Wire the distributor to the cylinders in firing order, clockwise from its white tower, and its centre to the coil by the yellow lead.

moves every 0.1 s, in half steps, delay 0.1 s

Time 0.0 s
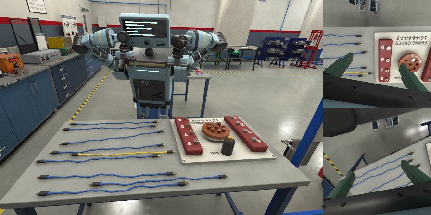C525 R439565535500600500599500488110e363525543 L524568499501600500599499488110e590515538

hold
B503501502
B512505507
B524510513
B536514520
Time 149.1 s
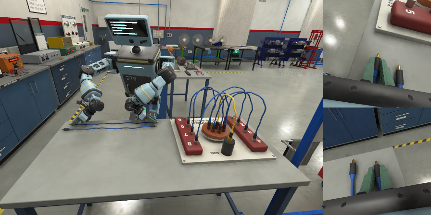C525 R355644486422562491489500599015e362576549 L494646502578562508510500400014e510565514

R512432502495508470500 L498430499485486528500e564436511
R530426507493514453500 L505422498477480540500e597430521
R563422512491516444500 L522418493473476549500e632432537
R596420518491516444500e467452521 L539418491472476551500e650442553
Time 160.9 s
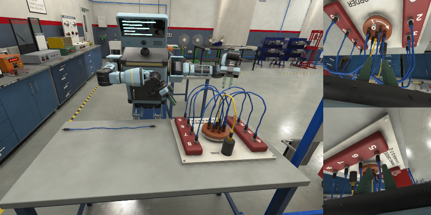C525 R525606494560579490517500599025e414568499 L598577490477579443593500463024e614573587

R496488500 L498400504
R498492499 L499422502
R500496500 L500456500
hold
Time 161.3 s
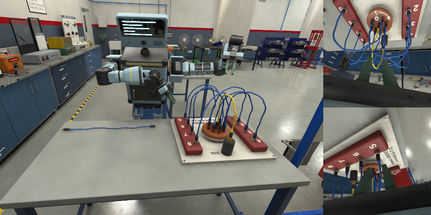C525 R524603494560579490517500599025e413566499 L599554491478579443593500463024e614565578

R502500501
hold
L500500500
hold
B498498495
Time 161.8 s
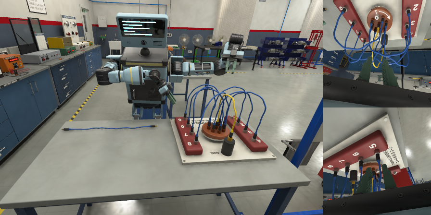C525 R524603494560579490517500599025e413566499 L599553491478579443593500464024e614564577

B493491482
B485483464
B479477450
B476474445
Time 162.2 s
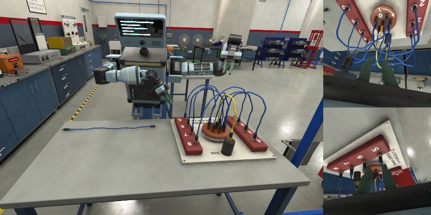C525 R516603494559579487522500598025e405566505 L590554486474579444591500459024e610564573

B478476448
B483481459
B491490476
hold
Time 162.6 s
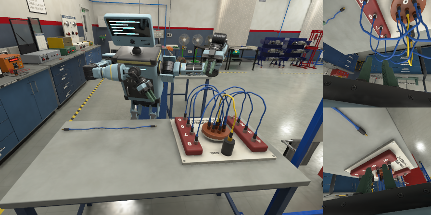C525 R489603498557579478536500593025e382566525 L561553480467579448584499446024e595564561

hold
hold
hold
hold
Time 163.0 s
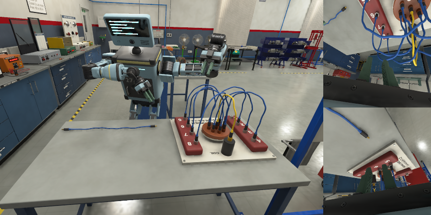C525 R487603498557579477538500593025e380566527 L560553478466579449583500444024e594564560

hold
hold
hold
hold
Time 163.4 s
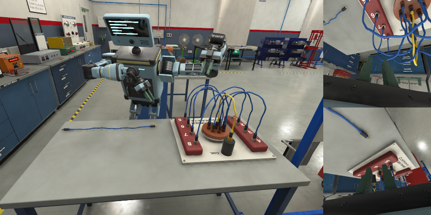C525 R487603498557579477537500593025e380566527 L560553478466579449583500444024e594564560

hold
R463502492502498510516 L480504503506504489516
R424506486504494522500 L459510506512510481500
R388510478504492531500 L436516505516514474500
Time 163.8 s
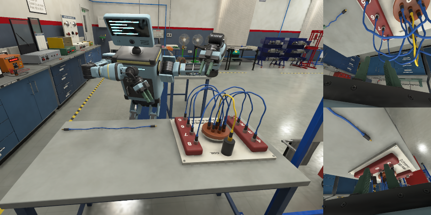C525 R482603497553582478536501593039e379566527 L557554479469582452582497443040e593563559

R372514474505492534500 L428524508520514470500
R365516473505492534500e442476517 L425530511520514470500
R361516473504492536500e445476519 L425532511517516471500
R361516473504492536500e450482519 L426536509517516471500
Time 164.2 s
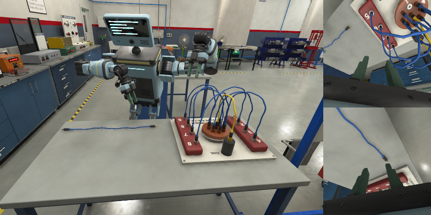C525 R459606492536592483530506595041e367562530 L544558481481592464575490435040e589556550

R361518473505492534500e451486520 L426540509519514472500
R361522473507492535500e456490520 L426544509519514472500
R361518473505492534500e461492518 L424546508519514472500
R364520472505492534500e466492518 L426550509517514471500
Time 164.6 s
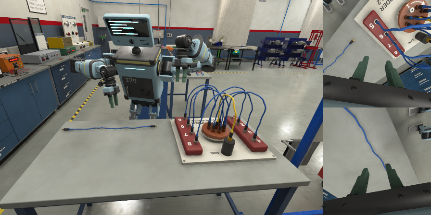C525 R425610485509599488521510597041e356559534 L526568483502598480563483424040e581549539

R364522472505492534500e471490517 L426554509516514472500
R362522471504490536500 L426558509519516472500e430466444
R363526474506490537500 L426566509520516470500e422462446
R363528474505490539500 L427570510519516467500e408456448
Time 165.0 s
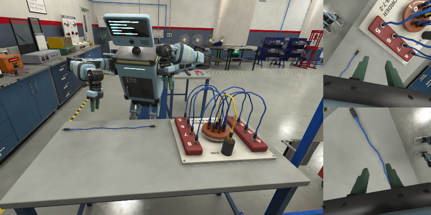C525 R399614480488599491513511599041e349557538 L512578485519598491552482416040e568543526

R365528473506490541500 L427578510522518466500e392458448
R369534475506490546500 L433592508524518463500e376480443
R378538475507488548500 L440604507525520461500e365500444
R399540477506486550500 L452614507526522459500e366528446
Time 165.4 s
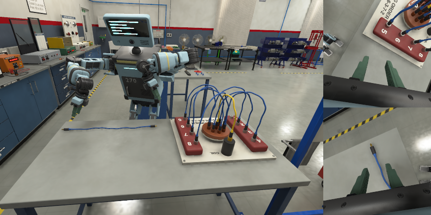C525 R367621474456589494502508600041e347558539 L496598487547588504534485407040e544536514

R425542484506486550500 L466618505526522459500e376558452
R455542490505486547500 L484620505526520459500
R480538494505488543500 L498614504523518465500
R496534498503492529500 L504594502514512478500e440568485
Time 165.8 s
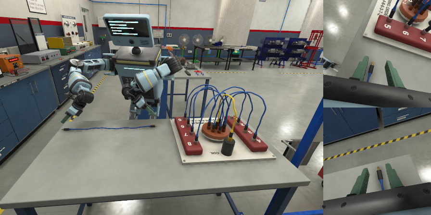C525 R352630470428569492490502600041e351563536 L490623488573568510517496401040e517547503

R501526498500496513500 L502572501506506489500
R502516501 L500538500
L499514502
R502500501500500500500
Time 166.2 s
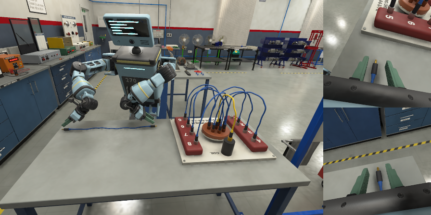C525 R352635470422562490488500599041e356567534 L490636488579561510512500401040e508559501

hold
R500504500500500500485 L501504498500500500486
R499522497 L501522498500502500500
R499542497 L503540499
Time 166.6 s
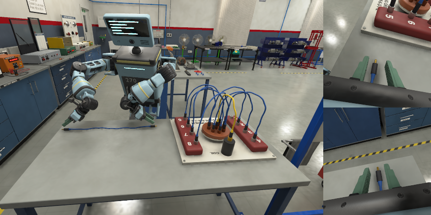C525 R352635470422562490488500599027e356567533 L490636488578561509512500401032e508559501

R501546498 L502546501
R501538498 L500538500
R500522500 L500522500
R500510500 L500510500
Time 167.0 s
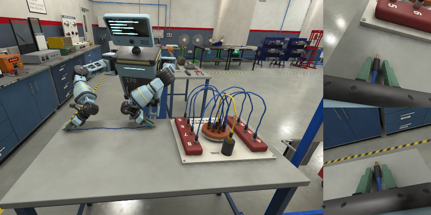C525 R352644470422562490488500599026e358573533 L491645487578561509511500401026e507565500

hold
hold
R500500500500500500474 L500500500500502500474
hold
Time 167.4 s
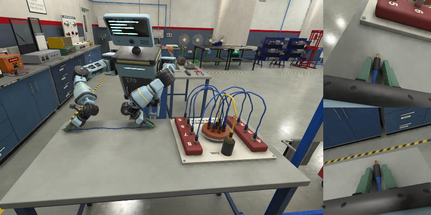C525 R352645470422562490488500599026e358574533 L491646487578561509511500401026e507566500

L500498500500500500500
hold
L500500500
hold
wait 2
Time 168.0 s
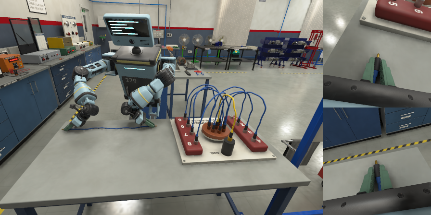C525 R352645470422562490488500599014e358574533 L491646488578561508511500401014e507566500

R500478500 L500474500
R500454500497504496500 L498446499500500504500e517456502
R502428501486516488500e479450510 L496416498496498516500e542428506
R505414503477528479500e472444515 L496398498494496529500e566416512
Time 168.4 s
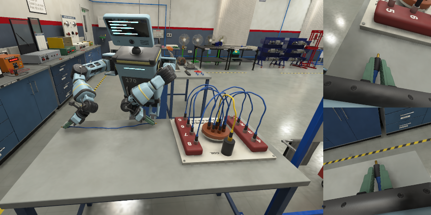C525 R352640469422562490489501599014e357571533 L490640487578562508511500401014e508561500

R516396499467536472500e469440520 L495382493492496537500e584412521
R526396502465540468500e471446521 L494378486491494540500e588422530
R541394499461542466500e479448519 L491376473489494544500e584432534
R555402499461542466500e491456513 L492384464490496545500e576452535
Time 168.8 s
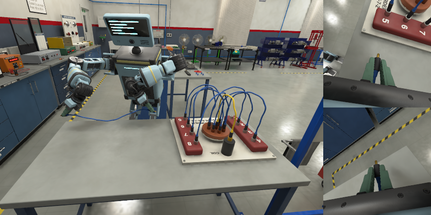C525 R355619470434575493515523596014e351559537 L489616486559580506514497401014e525543505

R572402496461542466500e500458509 L491386452490496545500e564462533
R582406498462542465500e509462505 L492392446491494543500e551474528
R596414498462542465500e515466501 L493398440491494543500e540482523
R603416497461542466500e523466499 L492402433489496544500e531486518
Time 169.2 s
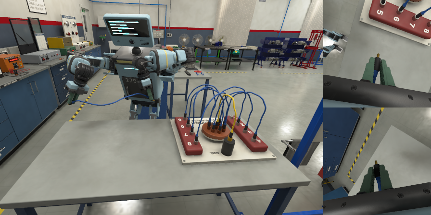C525 R372596470454588486555540573014e350550539 L487589475526597501520496402014e539535512

R610424496461542466500e530470495 L491410430489496544500e523496512
R613430495462542465500e533472492 L491418426490494545500e511500506
R615436494462542465500e539476491 L490426423490494545500e504502502
R617440495461544466500e543476491 L491428421489496544500
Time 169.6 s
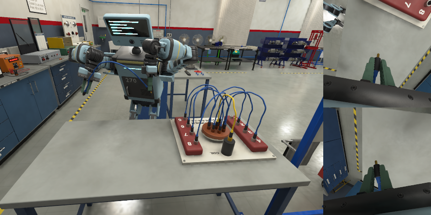C525 R393581470469592474581540544014e356543538 L485573462497600495524496403014e543533514

R619444496461542466500e548478489 L493436422489496544500
R615452496461542466500e548482491 L492446424489494544500
R608460495462542465500e550484490 L493456427489494544500
R599466495463540467500e548484493 L492462433491494540500
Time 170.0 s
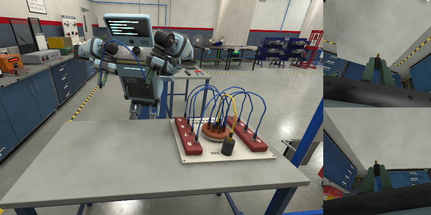C525 R421568469482587454598521501014e366538536 L483557443462591486529498404014e541535513

R581480497469532473500e542492493 L494476445492494534500
R558488496475524478500e532496494 L496486460493496526500
R530496498487514486500 L498494479496498516500
R509498500
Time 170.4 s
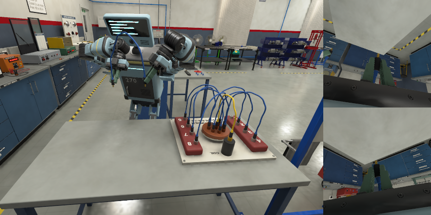C525 R437565469485579441597501477014e375536535 L482553433443580480533500405014e539538510

hold
hold
hold
hold
B500500501
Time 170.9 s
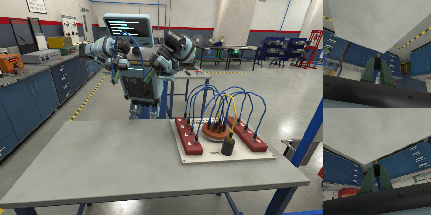C525 R437564469486579440597500477014e376536534 L482552432442579480533500405014e539539510

L500500500 B499503506
B498507517
B496512530
B494517542
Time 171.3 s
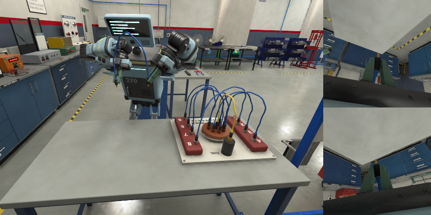C525 R443565468488579440598500480014e379536533 L489552433443579478536500407014e542539512

B493521552
B491524561
B490527569
B489529574
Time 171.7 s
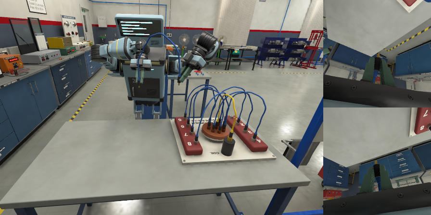C525 R476565470498579439600500496014e400536524 L527552443447579469550500414014e565539527

B489530577
B488530578
B489530576
B489529573
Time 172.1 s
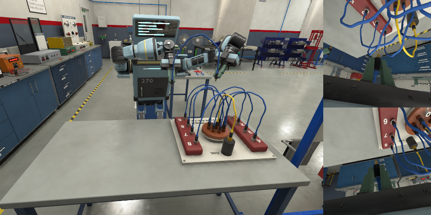C525 R522565481512579440598500519014e434536516 L578552467455579458569500428014e594539557

B490527568
B491523560
B493520551
B495516541
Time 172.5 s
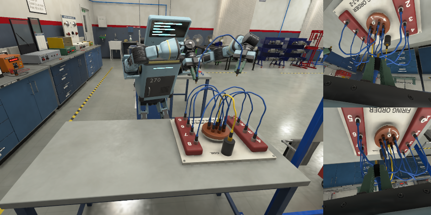C525 R557565499523579443593500538014e466536516 L615552496464579450582500442014e614539589

B496512529
B498506517
hold
hold
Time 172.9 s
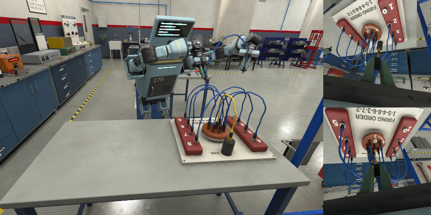C525 R570564508527579445589500545014e480536519 L628552509468579447586500449014e621539605

hold
L502500501
hold
hold
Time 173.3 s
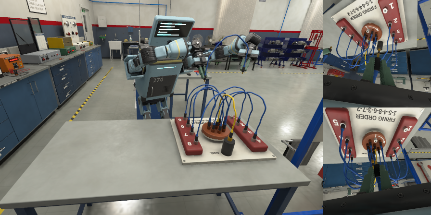C525 R569565507528579445589500545014e480536518 L627552508468579447586500449014e621539604

hold
hold
hold
hold
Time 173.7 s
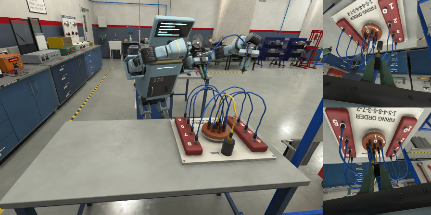C525 R569565507528579445589500545014e480536518 L627552508468579447586500449014e621539605

hold
hold
hold
hold
R500510500 L500536500
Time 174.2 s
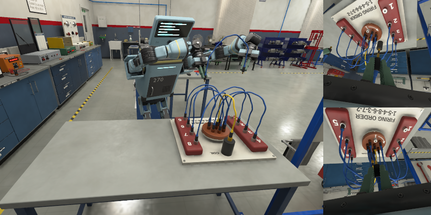C525 R569565507528579445589500545014e480536518 L627552509468579447586500449014e621539605

R501522498 L501576498
R505536494 L504610497
R508544488 L502622496e531552527
R510558480 L498632495e525554522
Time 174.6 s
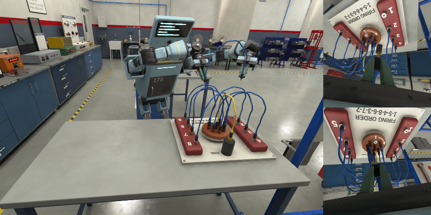C525 R570569507528579445589500545014e480538517 L627566508468579447586500449014e626547608

R513568471 L496632491e518556514
R520586456 L493630487500498500500e512554504
R529600443 L492624485e505552494
R535606432 L491606482e499544488
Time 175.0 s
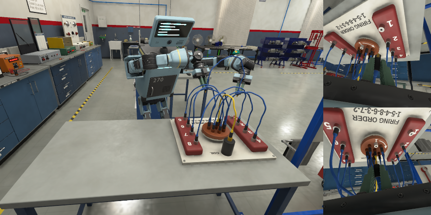C525 R572581502528579445589500545014e482547515 L626591507468579447586500448014e630558611

R537606429 L490586479
R536598426 L490564481
R534584430 L487548482
R528564442 L490532484
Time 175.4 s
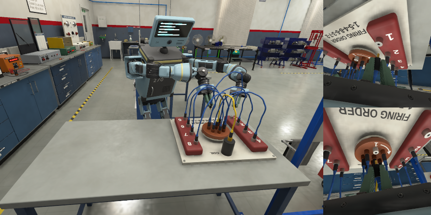C525 R581606485527579446590500544014e488561516 L624614502468579447586501449014e629567608

R518544460497498501500 L495522488
R511520479 L496510495
hold
R500498500
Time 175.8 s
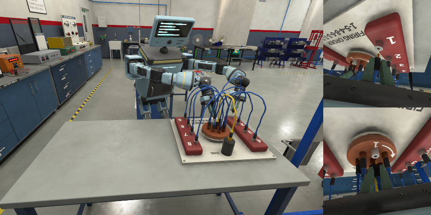C525 R585616476528579445589500545014e494569519 L622619500468579447586500449014e628570605

hold
hold
hold
R502504501e504494502 L499504497
R501508503 L499510497
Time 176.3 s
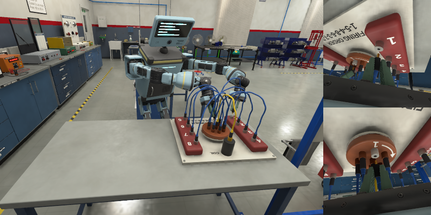C525 R585616476528579445589500545014e494569519 L622619500468579447586500449014e628570605

R501510503 L498514499
R500508500 L500510500
hold
hold
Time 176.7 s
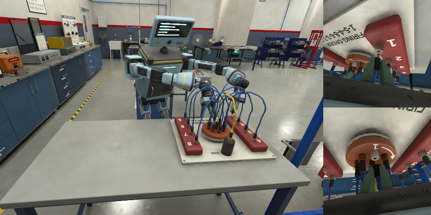C525 R585618476528579445589500545014e494569519 L622622500468579447586500449014e628571605

hold
R500504500 L499502502
R500508500 L501506503
R499512502 L501510503
R499512502 L499512502
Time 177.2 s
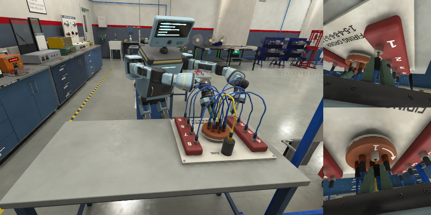C525 R585619476528579445589500545014e494569519 L622622500468579447586500449014e628571605

R500516500 L499516502501500498500
R500522500502500501500 L500520500
R501530498 L500528500
R501530498504500502500 L500532500505502498500
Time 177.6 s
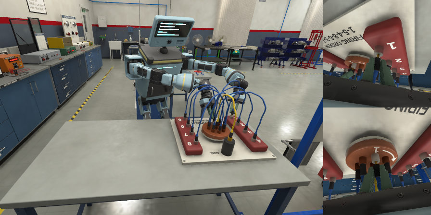C525 R585621476528578444589500545014e494570519 L622624500469578446586499449014e628572605

R501530498504500502500 L502530501
R503532499505500503500 L502536501505500498500
R503532499 L502530501e497500494
Le497498494
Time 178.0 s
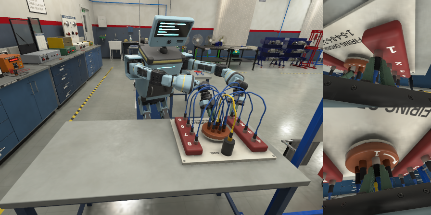C525 R585623476528578445589500545014e495572520 L622627500469578446586499449014e627574605

hold
hold
R501522498 L500520500
R500512500504500502500 L500512500504502500500
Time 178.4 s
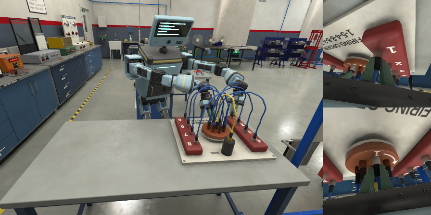C525 R585623476528578445590499545014e495572520 L622627500469578446586499449014e627573604

R500504500502500501500 L500504500
R500498500 L500498500
hold
L500498500500500500500
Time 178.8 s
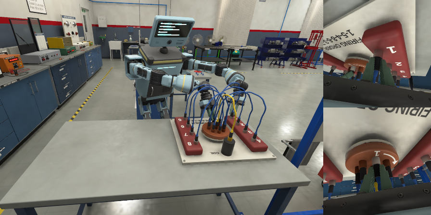C525 R585623476528579445589499545014e494572519 L622627500468579447586500449014e627573605

hold
hold
R500498500500500500510 L500498500500500500510
R500500500 L500500500
hold
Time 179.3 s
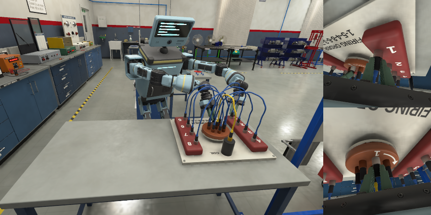C525 R585623476528579446589499545016e494572519 L622626500468579447586500449021e627573605

hold
hold
R498500504 L499500502
R491488518 L502494505
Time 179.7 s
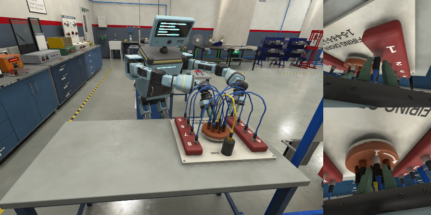C525 R585622476528579445589499545024e494571519 L622626500468579447586500449024e627573605

R483472534 L504484509
R475456557e466460478 L509472518
R464448578e465454477 L511464526
R456450599500500500500e461454480 L512456542
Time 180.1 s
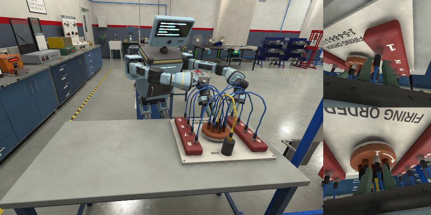C525 R582617483528579445589500545024e489567516 L623623502468579447586500449024e629571607

R453456609500500500516e469460486 L510450559500500500516
R461466601e482466495 L505452581
R475478584e496476503 L499462594
R488484554 L495472583
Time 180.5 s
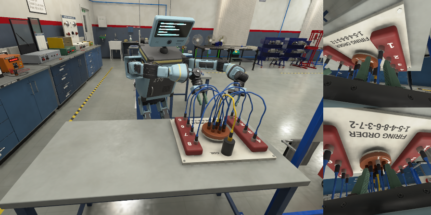C525 R573608502528578445589500545038e483558513 L625614512469579447586500449031e634566620

R498490530 L493486562
R501498512 L492496532
L497498510
hold
